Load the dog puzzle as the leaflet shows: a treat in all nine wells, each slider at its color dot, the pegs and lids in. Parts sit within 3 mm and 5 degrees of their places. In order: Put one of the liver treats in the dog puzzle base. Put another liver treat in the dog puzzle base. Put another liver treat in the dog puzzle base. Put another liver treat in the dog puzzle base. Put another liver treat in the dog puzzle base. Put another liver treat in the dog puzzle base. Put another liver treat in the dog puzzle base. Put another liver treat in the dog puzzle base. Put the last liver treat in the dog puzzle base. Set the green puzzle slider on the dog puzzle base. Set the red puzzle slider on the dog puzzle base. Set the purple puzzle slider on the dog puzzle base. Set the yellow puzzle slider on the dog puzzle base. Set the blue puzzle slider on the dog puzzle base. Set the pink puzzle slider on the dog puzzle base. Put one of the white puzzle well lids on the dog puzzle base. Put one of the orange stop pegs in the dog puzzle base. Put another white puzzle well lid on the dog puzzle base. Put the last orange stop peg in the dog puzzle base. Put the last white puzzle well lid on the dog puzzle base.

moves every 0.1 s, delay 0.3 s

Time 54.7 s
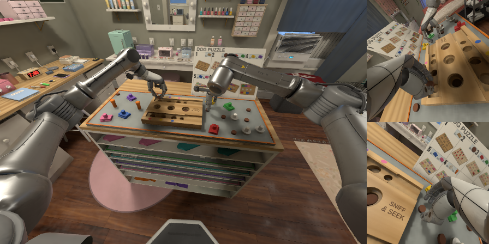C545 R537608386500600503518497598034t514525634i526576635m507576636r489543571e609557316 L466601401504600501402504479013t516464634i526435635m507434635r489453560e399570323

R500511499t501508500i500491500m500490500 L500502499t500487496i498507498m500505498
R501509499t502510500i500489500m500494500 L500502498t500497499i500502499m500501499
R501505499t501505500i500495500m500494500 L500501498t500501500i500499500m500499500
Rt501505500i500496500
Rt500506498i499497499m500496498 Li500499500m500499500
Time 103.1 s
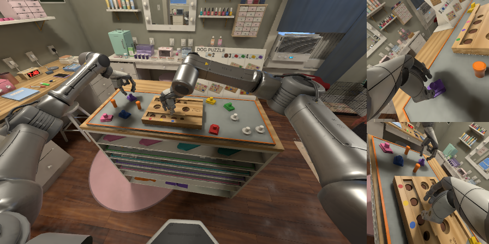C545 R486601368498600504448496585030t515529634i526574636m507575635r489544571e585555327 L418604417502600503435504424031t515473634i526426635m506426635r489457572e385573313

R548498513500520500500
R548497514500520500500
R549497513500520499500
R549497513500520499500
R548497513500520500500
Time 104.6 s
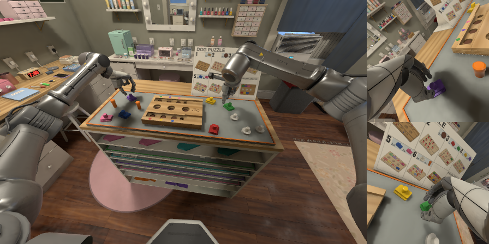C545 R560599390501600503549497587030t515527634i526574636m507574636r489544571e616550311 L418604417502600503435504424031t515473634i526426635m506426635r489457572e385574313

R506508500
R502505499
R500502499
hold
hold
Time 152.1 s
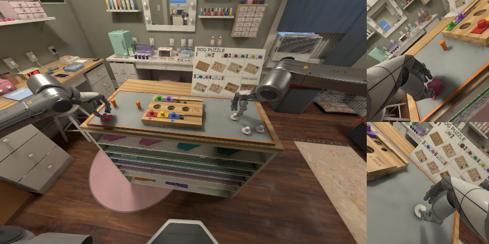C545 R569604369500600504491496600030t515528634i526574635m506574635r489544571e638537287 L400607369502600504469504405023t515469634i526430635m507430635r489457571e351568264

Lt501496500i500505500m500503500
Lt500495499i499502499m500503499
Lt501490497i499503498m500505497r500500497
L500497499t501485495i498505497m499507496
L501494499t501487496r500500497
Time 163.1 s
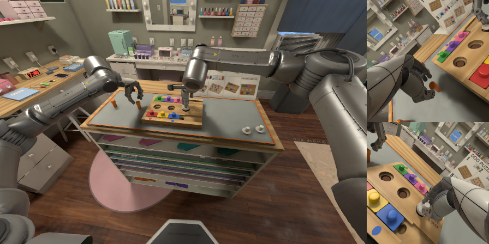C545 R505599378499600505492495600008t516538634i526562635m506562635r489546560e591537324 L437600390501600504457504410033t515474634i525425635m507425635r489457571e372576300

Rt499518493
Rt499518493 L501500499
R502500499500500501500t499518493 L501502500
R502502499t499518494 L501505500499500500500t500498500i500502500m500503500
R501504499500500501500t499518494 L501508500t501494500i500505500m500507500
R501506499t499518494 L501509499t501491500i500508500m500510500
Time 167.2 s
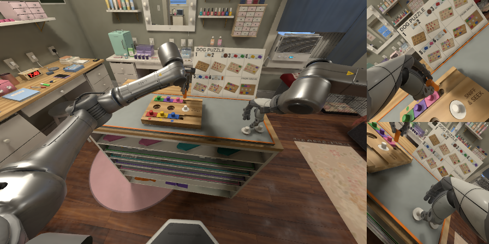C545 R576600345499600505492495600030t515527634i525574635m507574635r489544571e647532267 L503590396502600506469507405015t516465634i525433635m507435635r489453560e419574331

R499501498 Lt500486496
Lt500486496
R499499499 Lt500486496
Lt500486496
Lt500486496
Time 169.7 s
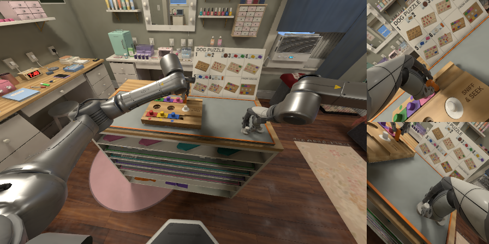C545 R576609345499600504491496600013t516534635i525564636m507563636r489544571e647535269 L503598396502600506469507405016t516466634i526433635m507435636r489453560e419578329

Rt502521493i498490497m499491496r500500497 Lt500487496
Rt502519494i498490496r500500497 L500500499t500486496i498508497
Rt501513496i499492497m500494497r500500497 L500501499501500501500t500486496m500505498
Rt500513496r500500497 L499502499t500486496
Rt500513496r500501497 L499502499500500500500t500486496
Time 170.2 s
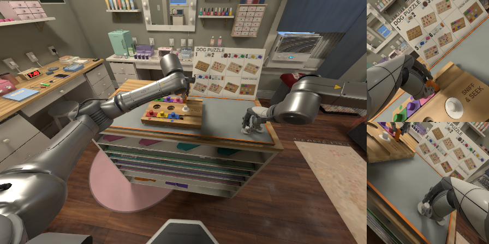C545 R576609345499600504491496600009t516537634i525562636m506561635r489544569e647535268 L503598396502600506469507405016t516466634i526433635m507435636r489453560e419578329

Rt500513496r500501497 L499502499t500486496
Rt500513496r500501497 L499501499t500486496
Rt500513496r500501497 Lt500486496
Rt500513496 Lt500486496
Rt500513496r500501498 Lt500486496
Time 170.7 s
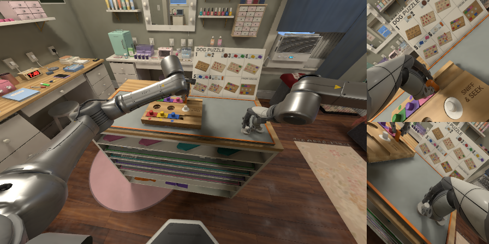C545 R576609345499600504491496600009t516537634i526562635m506562635r489545564e647535268 L503599396501600507469507405016t516466634i526433635m507435636r489453560e419579329

Rt500513496i498492497 Lt500486496
Rt500513496 L499501499t500486496
Rt500513496 L499503499t500486496
Rt500513496 L499504499t500486496
Rt500513496m500494498 L499504499t500488496i498507498
Rt500513496 L499503499t500494498i499503499m500502499
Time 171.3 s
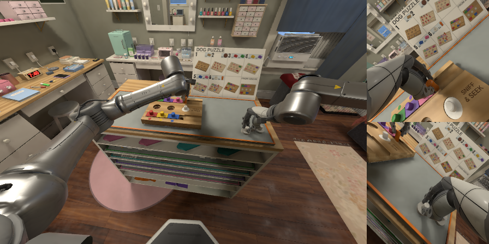C545 R576609345499600504491496600009t516537634i526562635m506561635r489546560e647535268 L503600396501600507469507405016t516466634i526433635m507435636r489453560e419579329

Rt500513496 L499502499t500501500i501500500m500499500
Rt500513496 L499501499i500499500
Rt500513496 Li500499500m500499500
Rt500513496 Lt500501500m500499500
Rt500513496 Lt500502500i500498500m500498500
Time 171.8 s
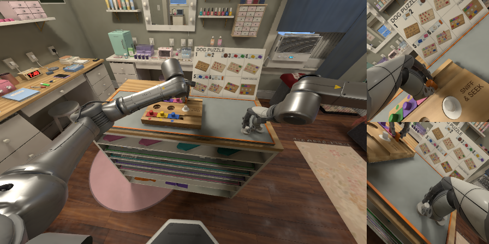C545 R576609345499600504491496600009t516537634i526562635m507562635r489546560e647535268 L503602396501600507469507405017t516467634i526432635m507434636r489453560e419581329

Rt500513496 Lt499506500i500494500m500493500r500501502
Rt500513496 Lt499507500i500492500m500491500r500502505
Rt500513496 Lt499504500i500495500r500501506
Rt500513496 Li500499500r500501506
Rt500513496 Lm499500500r500501505
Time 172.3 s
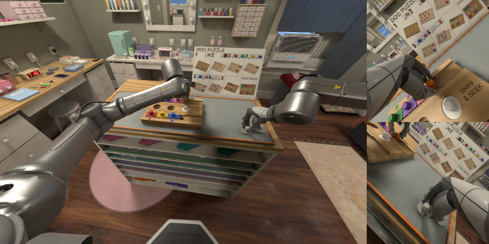C545 R576609345499600504491496600009t516537634i526562635m507562635r489546560e647535268 L503602396501600507469507405022t515469634i526430635m507432636r489453560e419581329

R499496499t500513496 L498496499r500502504
R499493499t500513496 L497493499r500501503
R498486499t500513496 L492489499
R495479500t500513496 L485486498
R487471503t500513496m500494497 L472486498
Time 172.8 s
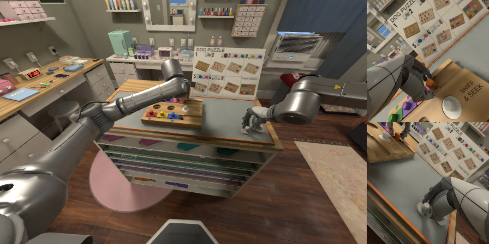C545 R576609345499600504491496600009t516537634i526562635m507562635r489546560e647534268 L503602396501600507469507405034t514474634i526425635m507424636r489456570e419581329

R478467507t499513496 L460488499e470493492
R465471513t499513496 L449491499e461493487
R455478517t499513496 L444494499499500500500
R449487519t499513496 L443497499
R446494520t499513496e463500554 L443498499
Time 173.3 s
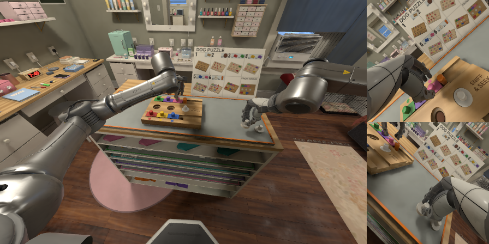C545 R572597346499600504491496600009t516537634i526562635m507561635r489546560e645531271 L493596396501600507469507405034t514474634i526425635m506424636r489456571e410578327

R446497520t500514495i498491497e458500552 L443499498499500500500
R445498520t500515495m499493497 L443499498
R446499519t500518494i497490496m499492496 L443499498
R446500520t500520493i497489496m499491496 L443498498
R446499520502500500500t500519493 L444498499499500500500
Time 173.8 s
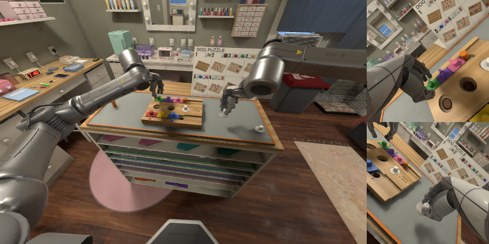C545 R546591357500600503491497600009t516536634i526562635m507561635r489546560e629530296 L464595395501600506469506405034t514474634i526425635m506424636r489456571e389576316

R446499520t500519493m500492496 L444498499
R447499520t500519493 L444498498
R448500520501500501500t500519493 L444499498
R449501519t500519493 L446500498499499501500
R450502519t500519493 L448501498
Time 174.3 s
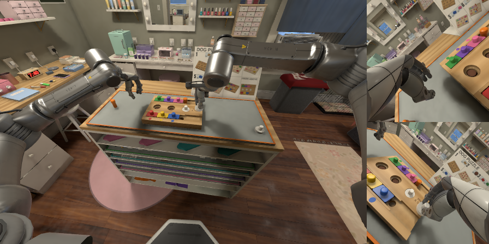C545 R518591368500600504491496600008t516537634i525562635m506561635r489546560e604532317 L434595395501600505469505405034t514474634i526425635m506424636r489456571e373573302

R457506517t499519493 L456502499e489492486
R466508514502500501500t499519493 L466505499500500500500e492495489
R480510508t499519493 L479508498
R492511504t499519493 L490509498
R499509501t499516495i498490496m500493497 L497506499
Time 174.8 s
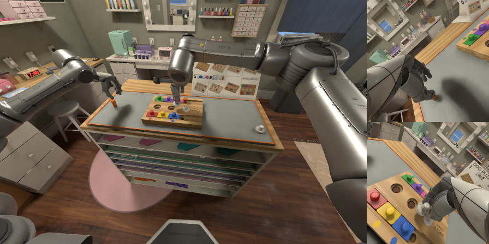C545 R491593378500600504491496600008t516537634i525562635m507561635r489546560e578534326 L406595395501600504470504405034t514474634i526425635m506424636r489456571e363568290

R501506500t498512496i498491497m500495498 L500504499
Rt498512496
Rt498513496
Rt498513496i499492497
Rt498513496
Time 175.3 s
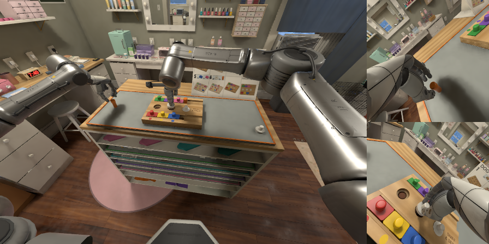C545 R485598381499600505491495600009t516537634i525562635m507561635r489546560e572537328 L400600395501600504470504405034t514474634i526425635m506424636r489456571e361568287

Rt498513496
Rt498513496
R502499499t498513496 L502499499
R503499498t498513496 L504499499
R503499498t498513496
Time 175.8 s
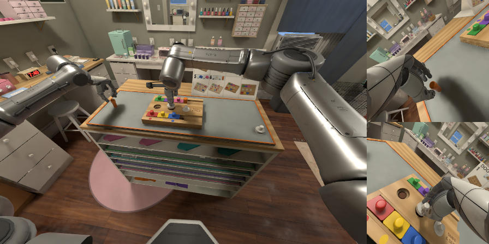C545 R485598381499600505491495599009t516536634i526562635m507561635r489546560e572538328 L400600395501600504470504405034t514474634i526425635m506424636r489456571e361568287

Rt498513496 L502498499
Rt498513496
Rt498513496
R501500499t498513496
R501500499500500501500t498513496 L501502499
R501501499t498513496i498492497 L501505500t500498500i500502500m500503500
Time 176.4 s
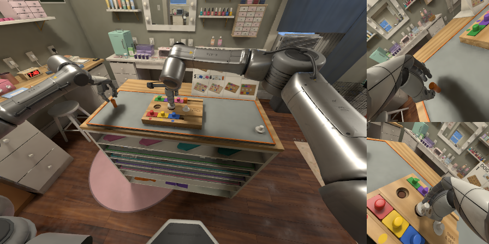C545 R486598381499600505492495599009t516536634i526562635m507561635r489546560e573538328 L401600395501600504470504405034t514474634i526425635m506424636r489456571e362568288

R501503499500500501500t498513496 L501508500t501494500i500505500m500506500
R501506499t498513496 L501510499t501491500i500508500m500509499
R501508499t498514496 L501508498t502490500i500510500m500506499
R501508499t498510497i499494498m500496498 L501504498t501496500i500505500m500505500
R501506499t499503499i500498499m500499499 L501501499t500500499i500501500m500501500
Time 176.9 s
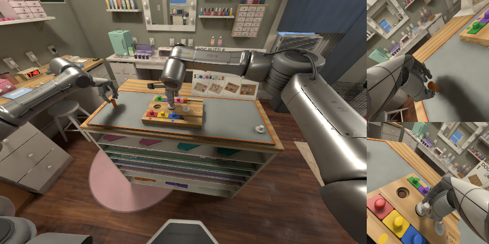C545 R486600381498600505492495600009t516536634i526562635m507561635r489546560e573538328 L401603395501600504470504405026t515471634i526428635m506429636r489456571e362570288

R501504499t500499500i500501500m500501500 Lt501491497i499503498m500504498r500500499
Lt502482494i498507497m500507496r500500497
Rt500499500i499501500m500501500 Lt502478493i498509497m500509496
R501499498i500501500m500501500 Lt502480493i498510497r500500497
Rt500497500i500503500m500504500 Lt502481494r500500497
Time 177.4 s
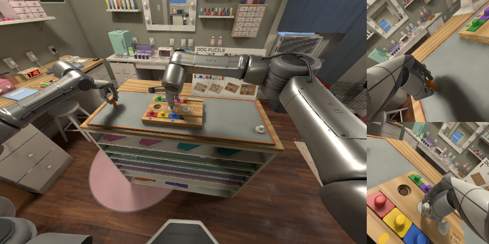C545 R486603381498600505491495599012t516535634i526563635m507562635r489546560e573541328 L401605395501600504470504405017t516466634i526433635m506433635r489456571e362571288

Rt499493500i500509500m500510500r500499504 Lt501481494r500500497
Rt499492500i500510500m500511500r500499506 Lt501481494m500510496r500499497
Rt499495500m500507500r500499507 Lt501481494r500499497
Rt500499500r500499506 Lt501481494r500499497
R501498499r500499505 L501498499t501481493r500499497
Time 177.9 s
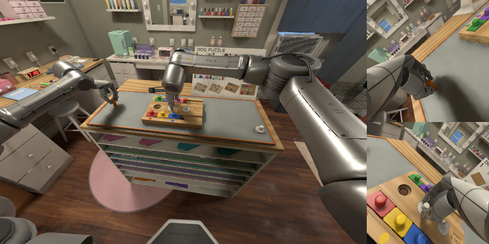C545 R486603381498600505492495599023t515530634i526569635m507570635r489546562e573541328 L401605395501600504470504405016t516465634i526433635m507433635r489456566e362571287

R501496499r500499503 L501495499t501481493
R503493498r500499502 L502491498t501481493r500499498
R508488497 L504486497t501481494r500499499
R515484494 L511481495t501481494
R528484491 L523479491t501481494
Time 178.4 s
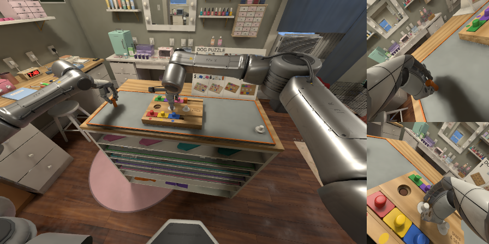C545 R486603381498600505492495600031t515527634i526574636m507574635r489544571e573540328 L401604395501600504470504405016t516465634i526433635m507433635r489454561e362571288

R539486487 L536479488t501481493
R549491484499500500500 L546484484t501481493
R554495483 L552488482t501481493
R555498483 L554492481t501481494
R555499482 L554493482500501499500t501481494
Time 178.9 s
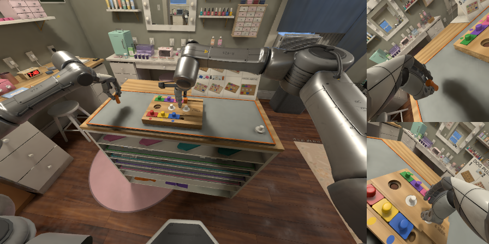C545 R497596378498600506492494599031t515527634i526574636m507574635r489543571e584536325 L409596392501600504470504405016t516465634i526433635m507433635r489454560e363568289

R555500482499500499500 L554494482t501481494
R556500482 L554494481t501481494
R556500482 L554494481t501481494
R556499482499500499500 L554494481500500500500t501481493
R555500482 L554494481t501481493
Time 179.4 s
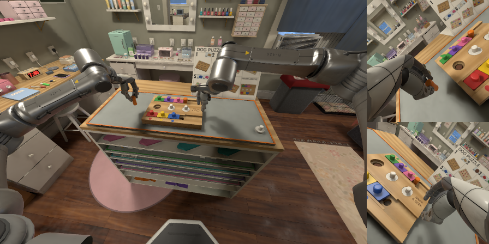C545 R527595368498600505492494599031t515527634i526574636m507574635r489543571e610534314 L439592382501600505469505405016t516465634i526433635m507433635r489454560e368571297

R554500482 L554494481t501481493e530502528
R554499482 L554495482t501481494
R554499482 L553495482t501481494
R554500483499500499500 L553495481t501481494
R554501482 L551496482t501481494
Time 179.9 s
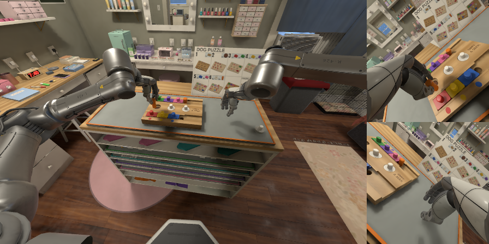C545 R555595359499600505491495599031t515527634i526574636m507574635r489543571e633533293 L467589373501600505470505405016t516465634i526433635m507433635r489454560e381573310

R552503483 L546499484501500499500t501481494
R548506484 L538502486t501481493
R539510487 L525506489t501481493
R528513491 L514508494t501481493
R515514494 L505512497t501481494
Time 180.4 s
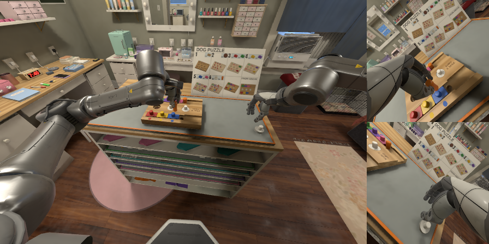C545 R583596351500600504491496600031t515527634i526574636m507574635r489543571e647531266 L493588364502600506470506405016t516465634i526433635m507433635r489454560e401574324

R505513497 L501512499t501481494
R500509499 L499509499t501481494
R499505499 L499505499t501481494
Lt501481494
Lt501481494
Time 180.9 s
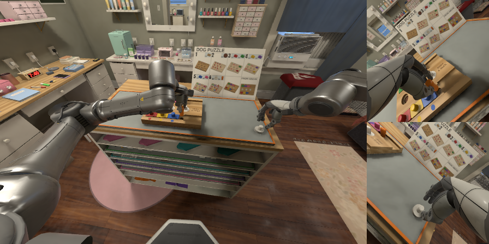C545 R594603347499600504491496600031t515527634i526574636m507574635r489543571e651532255 L499593362502600505470506405016t516465634i526433635m507433635r489454560e408578326

Lt501481493
Lt501481493
R499499499 Lt501481493
Lt500481494
R498499499 L497499499t500481494
R497499499 L496499499t500481494
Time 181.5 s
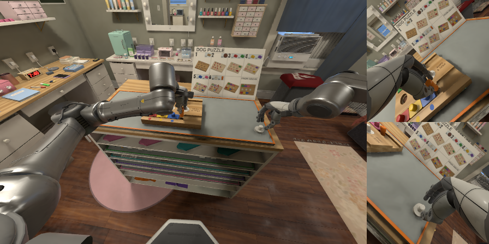C545 R594604347500600504491496600031t515527634i526574636m507574635r489543571e651532255 L499594362502600506470506405016t516465634i526433635m507433635r489454560e408579326

Lt500481494i499509497
Lt500481494
Lt500481494
Lt500481493
R498500499e498499505 L500500499t500481493
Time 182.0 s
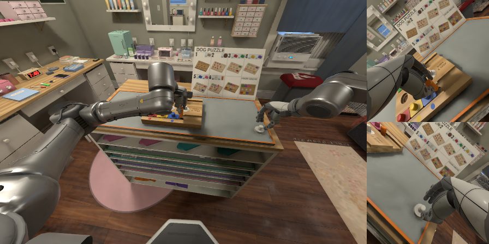C545 R594604347500600504491496600031t515527634i526574636m507574635r489543571e651532256 L498594362502600506470506405016t516465634i526433635m507433635r489454560e407579325

R498502499e498498505 L500502499499500500500t500481493
R498505498t500503500i499496500m500497500 L500504498498500500500t500481494
R498508498t501505500i499494500m500495500 L500506498t500482494
R499510499 L499506499t500482494
R499507499t501504500i500494500m500495500 L499505500t500481494
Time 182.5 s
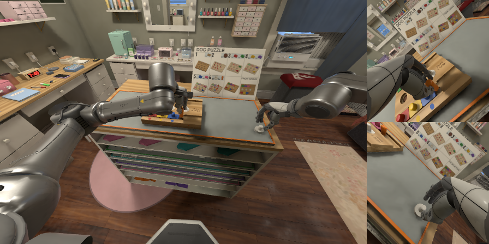C545 R593605347500600504491496600031t515527634i526574636m507574635r489543571e650531256 L499595362502600504470505405016t516465634i526433635m507433635r489454560e407579325

R499503499t501503500i500495500m500495500 L499503499t500481494
Rt500503500i500494500m500495500 L499502499t500481494
Rt501503500i500495500m500495500 Lt501481494
Rt501504500i500496500m500495500 Lt501481494
Rt500503499i500498499m500499499 Lt501481494
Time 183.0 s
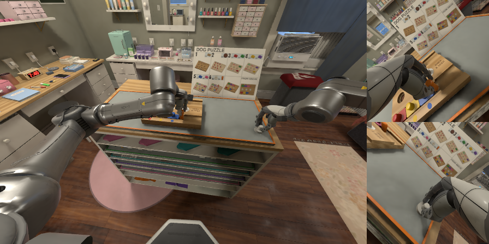C545 R593609347499600504491496600016t516534634i525565636m507566635r489543571e650533257 L499598362502600504470504405016t516465634i526433635m507433635r489454560e407581325

Rt501511497i499495498m500496498r500500498 Lt501481494
Rt502518493i498491496m499493496r500500497 Lt501481493
Rt502520493i498490496m499491496r500500497 Lt501481493
Rt502520493i498488496m499490496r500500497 L498500499500500501500t501481494
Rt501518494r500500497 L498501499t501482494m499510496
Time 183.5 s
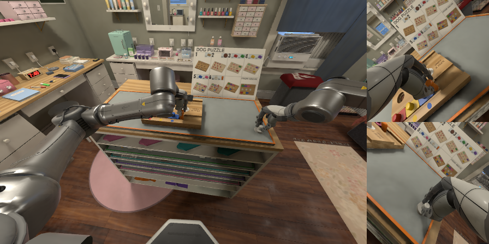C545 R593609347500600504491496600011t516536634i526562636m507563635r489543570e650533257 L499598362502600504470504405016t516465634i526433635m507433635r489454560e407581325

Rt501518494r500500497 L499502499t501482494
Rt501519494r500501497 L499502499t501481494
Rt501519493i498490496r500501497 L499503499t501481494
Rt501519493r500501497 L499502499t501481494m500509496
Rt501519493r500501497 Lt501481493
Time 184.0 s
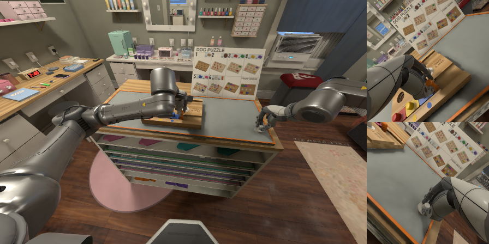C545 R593609347500600504491496600008t516537634i526561635m506562635r489543566e650533257 L499599362501600504469504405015t516465634i526433635m506434635r489454560e407581325

Rt501519493 Lt501482493
Rt501519493r500501499 Lt501482494
Rt501519493r500502499 Lt501482494
Rt501518493i497490496 L499500499t501482494
Rt501518493 L499502499t501482494
Rt501518493 L499504499t501482494
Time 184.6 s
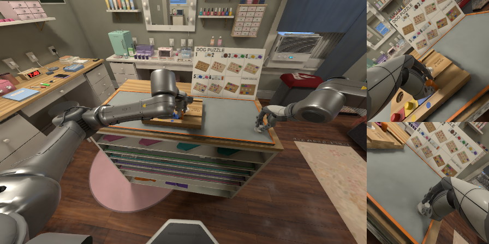C545 R593609347500600504491496600008t516537634i527561635m506562635r489545561e650533257 L499600362501600504469504405015t516465634i526433635m507434635r489454560e407582325

Rt501519493 L499505499t501482494
Rt501518494m500491495 L499504499t500490497i499505498m500505498
Rt501518494 L499502499t500499500i500501500m500501500
Rt501518493 L499501499t500501500i500499500m500499500
Rt501519493m500491496
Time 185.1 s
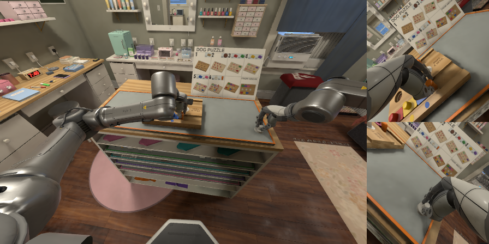C545 R593609347500600504491496600008t516537633i526561635m506562635r489547560e650533257 L499602362501600504469504405015t516465634i526433635m507434635r489454560e407583324

Rt500519493 Lt500500499i500499500m500499500
Rt500519494 Lt500501500i500499500m500499500
Rt500519494 Lt499504500i500495500m500495500
Rt500519494 Lt499507500i499493500m500492500r500502505
Rt500519493 Lt499506500r500503507
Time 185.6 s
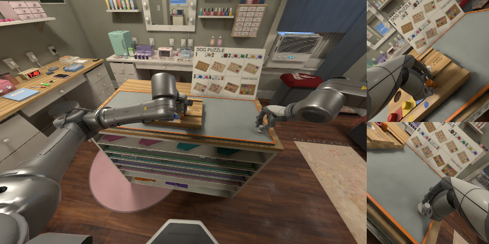C545 R593609347500600504491496600008t516537633i526561635m506562635r489547560e650533257 L499602362501600504469504405020t516467634i527431635m507432635r489454560e407583324

Rt500519493 Lm500497500r500503507
R499497499t500518493 L498498499r500501506
R499495499t500518493 L497495499
R498489499t500518493 L493491501e494492500
R497482500t500519494 L487488503r500500501
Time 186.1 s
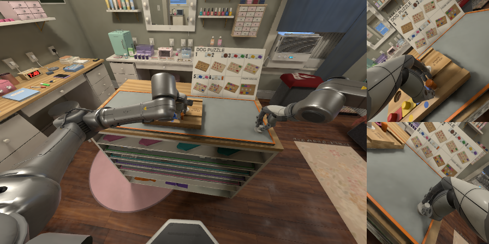C545 R593609347500600504491496600008t516537634i526561635m506562635r489547560e650533257 L499602362501600504469504405034t515474634i526424635m507424635r489457568e407583324

R491474501t500519494 L476485506
R483469503t500519494 L464483510
R470469507t500519493 L454483513
R458475511t500518493 L448483515
R449483514t500518493m500491496 L446484516
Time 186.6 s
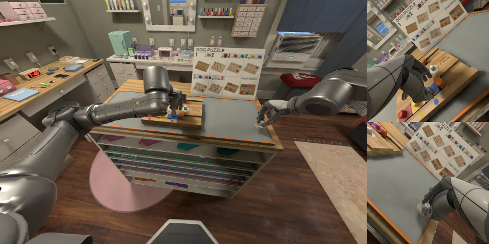C545 R591601348499600504491496600008t516537634i526561635m506562635r489547560e650531257 L491597364501600504469504405034t515474634i526424635m507424635r489457571e402580323

R445490515t499518494 L446484517
R444496515t500518494e472501555 L446484516
R444498514501500500500t500519493e468500553 L446483516
R444499513t500519493 L447484515
R444499514t499519493 L448484515e476482478
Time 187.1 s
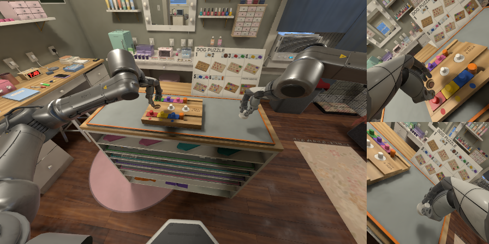C545 R568591354499600503492496600008t516537634i526561635m506562635r489547560e644530275 L465589373501600504469504405034t515474634i526424635m507424635r489457571e383573312

R445499515501500501500t499519493 L453486514e481485481
R445499514t499519493 L460487512
R445499514t499519493 L470491508
R445499514t499519493 L479493506
R446499514t499519493 L488495503
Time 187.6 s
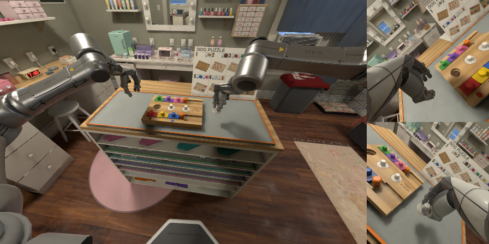C545 R539591363499600504492496600008t516537634i526561635m507562635r489547560e625531301 L439582381501600503469504405034t515474634i526424635m507424635r489457571e369565300

R446499514t499519493 L493496501
R446499514t499519494 L497497500
R446499515502500501500t499519494
R446499515t499519493
R446499514t499518493
